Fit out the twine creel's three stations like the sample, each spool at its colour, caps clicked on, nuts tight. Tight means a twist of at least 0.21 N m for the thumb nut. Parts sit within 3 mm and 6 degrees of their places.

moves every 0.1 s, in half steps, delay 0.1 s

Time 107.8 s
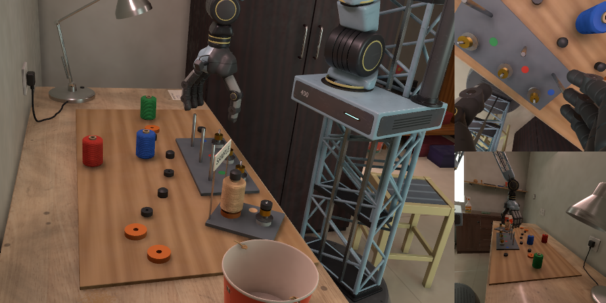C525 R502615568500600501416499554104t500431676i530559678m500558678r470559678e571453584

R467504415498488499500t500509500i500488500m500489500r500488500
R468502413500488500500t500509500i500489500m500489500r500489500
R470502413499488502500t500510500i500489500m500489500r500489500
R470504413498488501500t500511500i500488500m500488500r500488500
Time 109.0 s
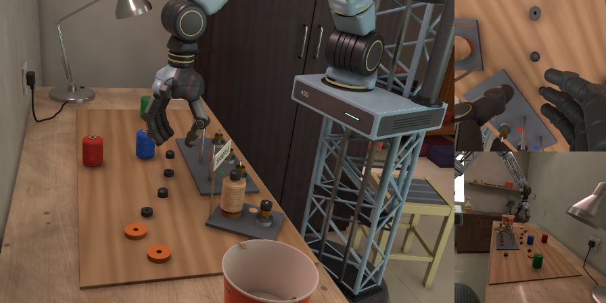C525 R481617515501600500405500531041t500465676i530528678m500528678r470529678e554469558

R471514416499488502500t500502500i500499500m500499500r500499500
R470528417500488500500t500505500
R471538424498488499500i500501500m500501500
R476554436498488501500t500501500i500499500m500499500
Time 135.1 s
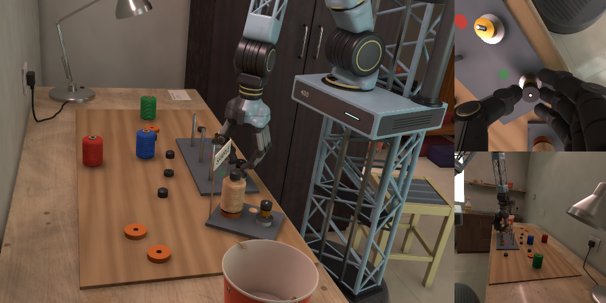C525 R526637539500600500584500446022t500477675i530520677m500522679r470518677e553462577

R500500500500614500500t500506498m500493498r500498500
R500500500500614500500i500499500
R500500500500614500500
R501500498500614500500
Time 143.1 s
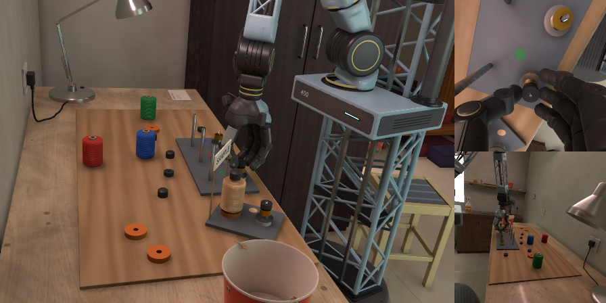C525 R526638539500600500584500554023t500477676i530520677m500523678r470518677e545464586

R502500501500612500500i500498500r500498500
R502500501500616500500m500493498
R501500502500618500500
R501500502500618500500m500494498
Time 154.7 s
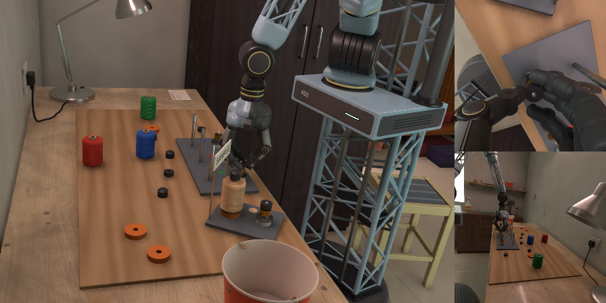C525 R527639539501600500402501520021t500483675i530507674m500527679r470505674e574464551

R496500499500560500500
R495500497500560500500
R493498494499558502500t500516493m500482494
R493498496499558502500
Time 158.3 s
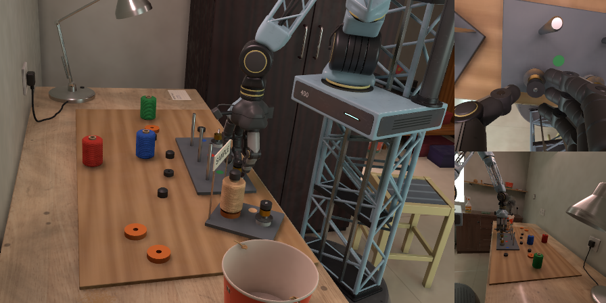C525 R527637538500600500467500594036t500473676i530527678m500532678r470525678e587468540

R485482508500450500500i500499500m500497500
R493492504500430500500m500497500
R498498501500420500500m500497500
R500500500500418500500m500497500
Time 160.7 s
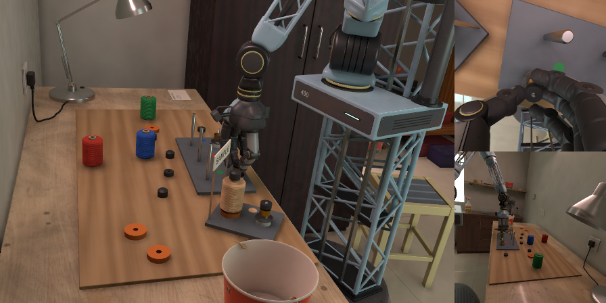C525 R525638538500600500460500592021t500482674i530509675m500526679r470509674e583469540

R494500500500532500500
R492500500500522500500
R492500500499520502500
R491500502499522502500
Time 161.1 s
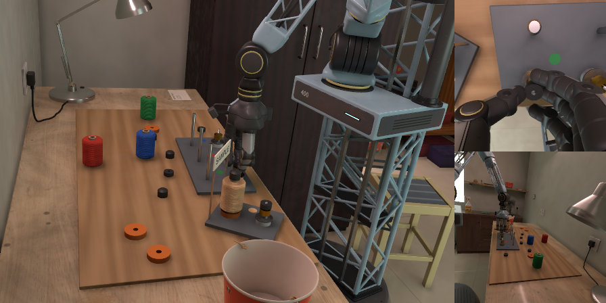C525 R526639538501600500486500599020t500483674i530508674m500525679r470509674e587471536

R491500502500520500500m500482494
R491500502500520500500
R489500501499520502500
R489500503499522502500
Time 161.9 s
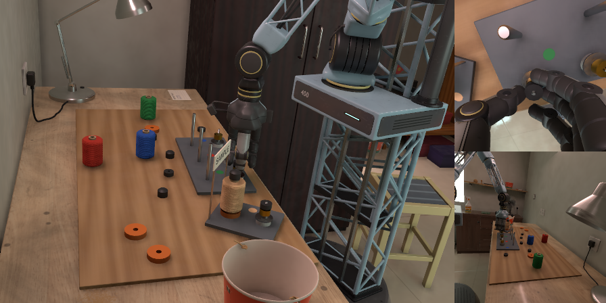C525 R526638538500600500504500600020t500483674i530508674m500526679r470509674e588472534

hold
hold
Rt500512496i500499500m500483495
R499498502t500505498m500493498r500501500
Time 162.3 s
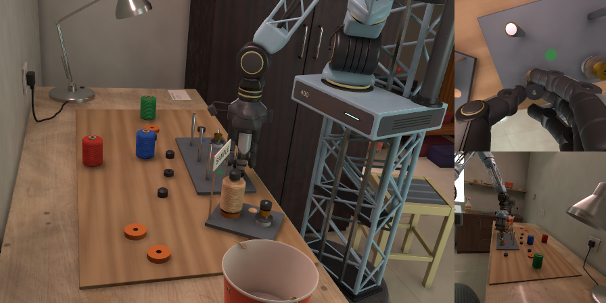C525 R526638538500600500503500600020t500483674i530507674m500526679r470507674e589472534

Rt500499500i500501500m500501500
R499500502r500502500
Ri500502500m500501500r500502500
Rt500500499i500502500r500502500
Rt500498499i500504500m500503499r500503500
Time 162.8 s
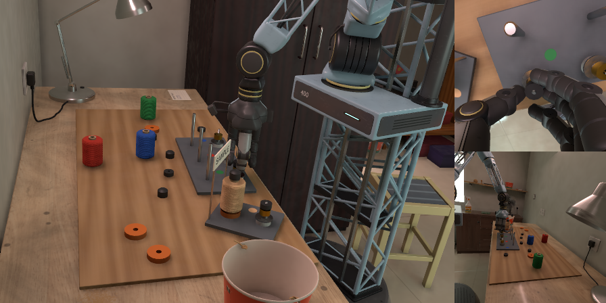C525 R526638538500600500503500600024t500481675i530509674m500528679r470509674e589472534

Rt500493500i500510501m500505499r500510501
Rt500491501i500513503m500503500r500513503
Rt500493501i500512503m500501500r500512503
R500498500i500508502m500498500r500508502
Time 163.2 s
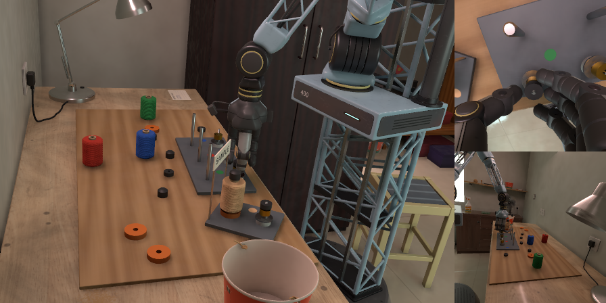C525 R526638538500600500504500600034t500475675i530519676m500532679r470519676e588472534

R500492500500498500500m500497499r500504501
R499486502500492500500i500503501m500496500r500503501
R497480505500480500500m500496500
R493476511500472500500t500497501i500504501m500499500r500504501
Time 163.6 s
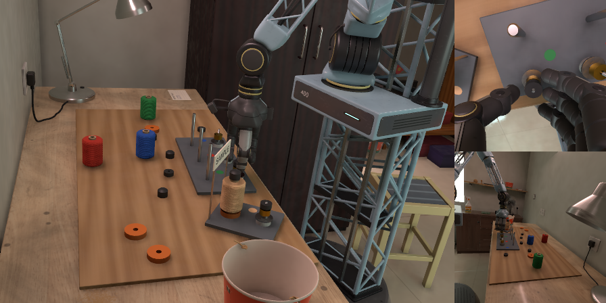C525 R526636538500600500497500600033t500472675i530525678m500528678r470525678e589470537

R492468508500478500500i500503500
R491460504500490500500
R475446500500494500500t500499500r500501500
R452436500500490500500
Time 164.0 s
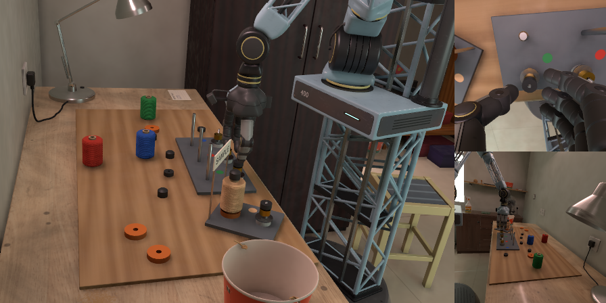C525 R524629539500600499486501599035t500470676i530528678m500528678r470528678e591466542

R427438501501486498500
R411450499500484500500e472506497
R401466498502482501500
R397478499502482501500
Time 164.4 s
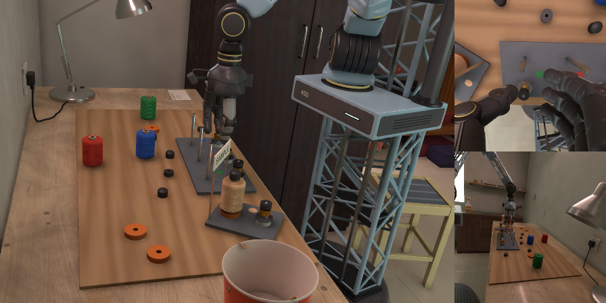C525 R506617539500600500474500597035t500470676i530528678m500528678r470528678e587465544

R396496501500482500500
R401518500500482500500
R415548500499482502500
R434572499499482502500
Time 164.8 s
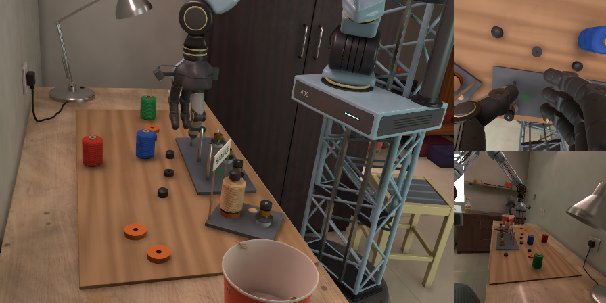C525 R486620540501600501462500592035t500470676i530528678m500528678r470528678e571473538

R456586501498482501500
R473588501498484501500e436548477
R487578501499490502500e452542479
R496564499499494502500e465532484
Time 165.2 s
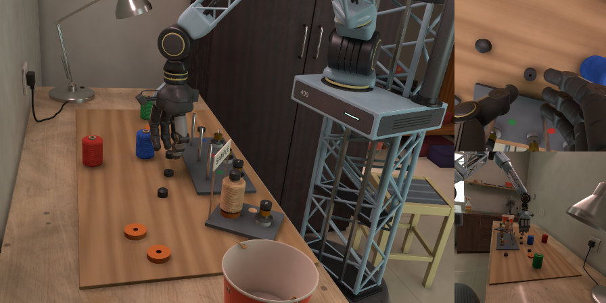C525 R479637540501600500452500588035t500470676i530528678m500528678r470528678e557484533

R499544498
R500528500
R501514498
R502504501
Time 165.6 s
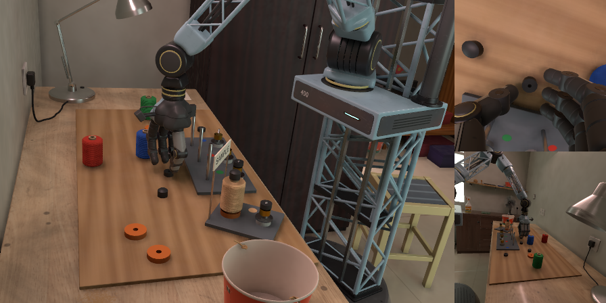C525 R478644540501600500451500587035t500470676i530528678m500528678r470528678e553487532

hold
hold
R500508500
R499516498
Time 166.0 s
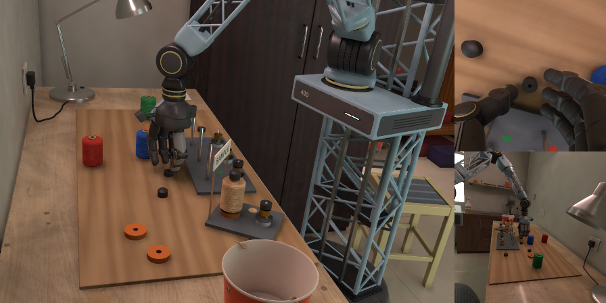C525 R478644540500600500451500587035t500470676i530528678m500528678r470528678e553487532

R499522498
R499522498
R500516500
R500510500t500502500i500498500m500498500r500498500
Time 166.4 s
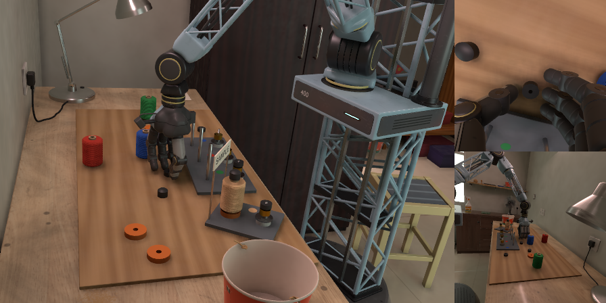C525 R478649539500600500451500587035t500470676i530528678m500528678r470528678e551490531

R500506500t500505500i500495500m500495500r500494500
Rm500495500
Rt500505500i500495500m500495500r500494500
Rt500505500i500495500m500495500r500495500
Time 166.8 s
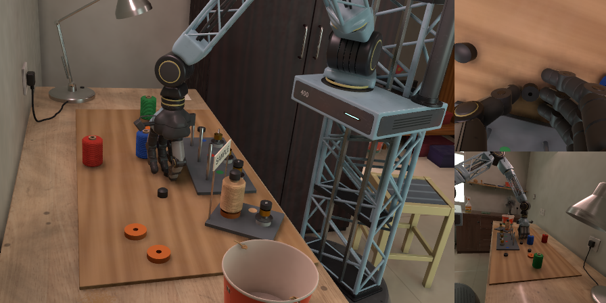C525 R478650539500600500451500587026t500474676i530523678m500524678r470522678e550490531

Rt500501500i500499500m500499500r500499500
Rt500503499m500498499r500499499
Rt500505498i500499499m500496498r500499499
hold
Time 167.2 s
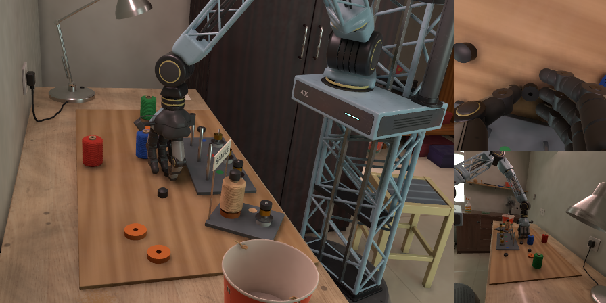C525 R478650539500600500451500587025t500475676i530522678m500524679r470520678e550490531

R500498500t500506498i500497499m500495498r500498499
R500484500i500498500
R502464501500498500500m500494499r500498500
R503432503500496500500t500504499
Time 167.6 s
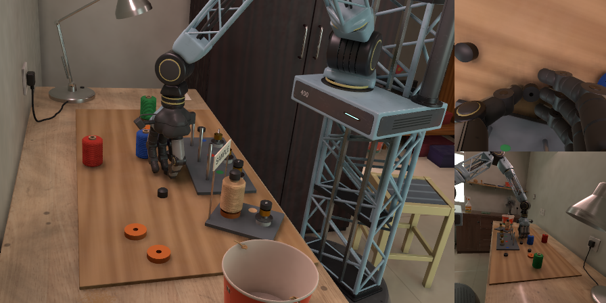C525 R478646539500600500451500587024t500477675i530519677m500524678r470518677e552488532

R507408506500494500500
R517394513500490500500
R530394520500484500500e568434547
R547402533501482498500
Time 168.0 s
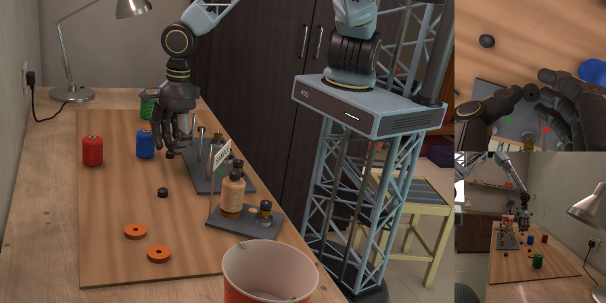C525 R482626542500600499444500583024t500477675i530519677m500524679r470517677e564475540

R561418543501482498500
R577442554502484499500
R587464561502484499500
R594488565502484499500
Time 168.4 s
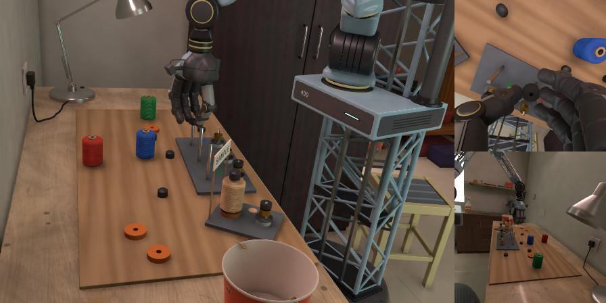C525 R497613552500600500435500576024t500477675i530519677m500524679r470517677e578461555

R592510566501482498500
R583536560501482498500
R568558547501484498500
R546568531502490499500m500493498
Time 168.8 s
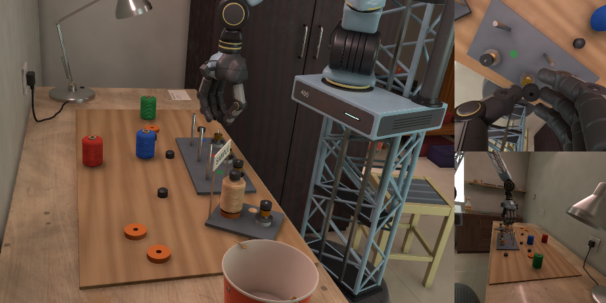C525 R514619564500600499426501567024t500477675i530519677m500524679r470517677e582456566

R524566517502494501500
R509552506
R503534503500492500500e468516479
R500516500500456500500e479504503
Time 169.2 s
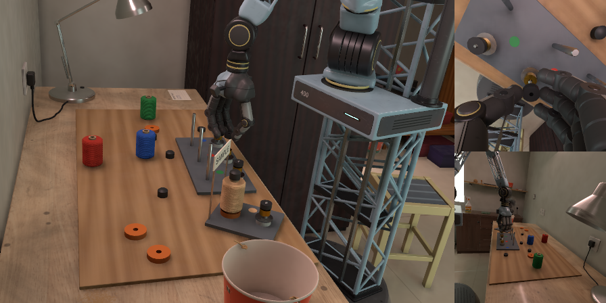C525 R517630566500600500423500564024t500477675i530519677m500524679r470517677e574460561

R501504498500414500500e480494528
R500498500500392500500
R499498502500388500500
R500500500500390500500
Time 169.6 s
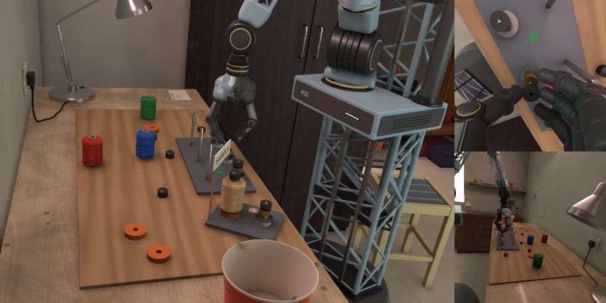C525 R518631566500600501400500510024t500477675i530519677m500524679r470517677e571459566

R500500500500390500500
R500500500501388498500
R500498500501388498500
R498498499500390500500
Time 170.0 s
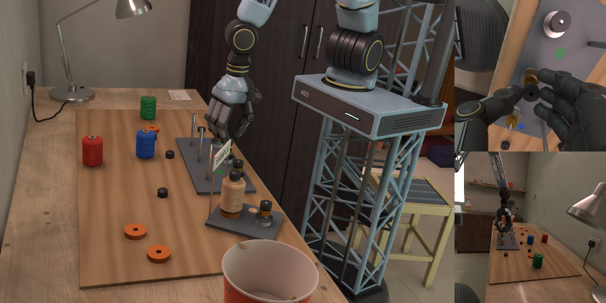C525 R518631566500600501431501428024t500477675i530519677m500524679r470517677e566457576

R500500500500390500500e488498530
R500500500500390500500
R500500500500388500500
R499498502500390500500
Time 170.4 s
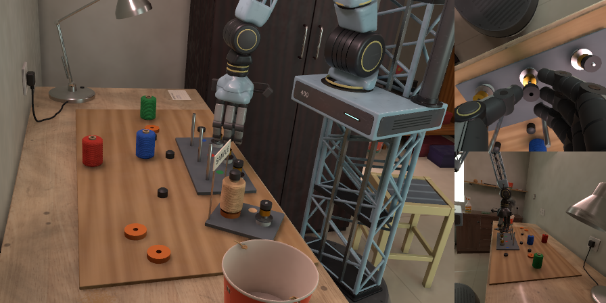C525 R517631566500600500504500400024t500477675i530519677m500524679r470517677e563456583

R499500502500390500500
R500500500500390500500
R500500500500396500500
R500500500500434500500
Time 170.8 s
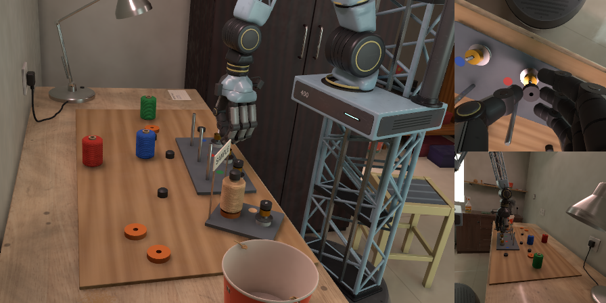C525 R517631566499600500567500426024t500477675i530519677m500524679r470517677e561456588

R500500500500474500500m500492498
hold
hold
hold
R501504502
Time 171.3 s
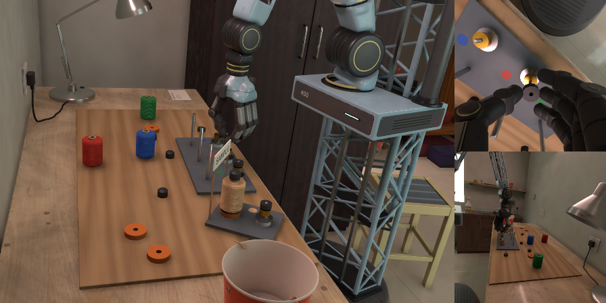C525 R517631566499600500581500441023t500477675i530519677m500523679r470517677e560456591

R501510502
R501512504
R499510502e493504488
R499508502
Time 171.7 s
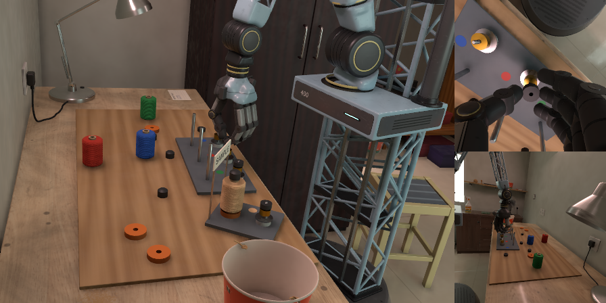C525 R518632566500600500581500441023t500477675i530519677m500523679r470517677e558457590

R500510500
R500510500
R500510500
R500508500
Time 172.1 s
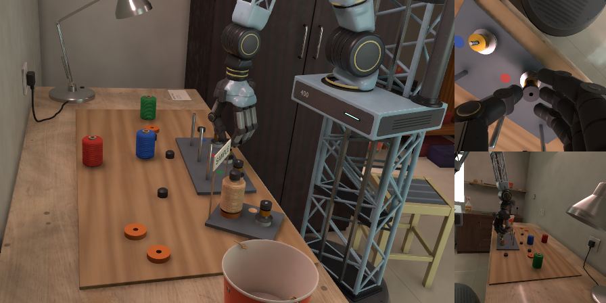C525 R518634566500600500581500441023t500477675i530519677m500523679r470517677e556458588

R500510500
R500510500
R500510500
R500506500
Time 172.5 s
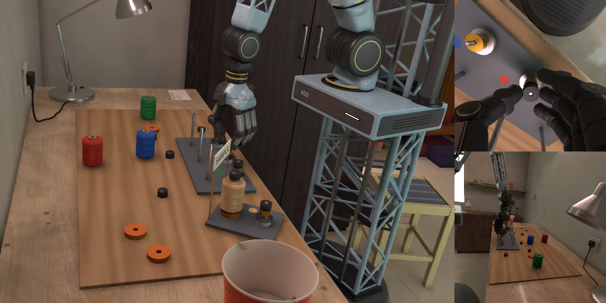C525 R518637566500600500580500441023t500476676i530519677m500523678r470517677e554459587

R500498500
hold
hold
hold
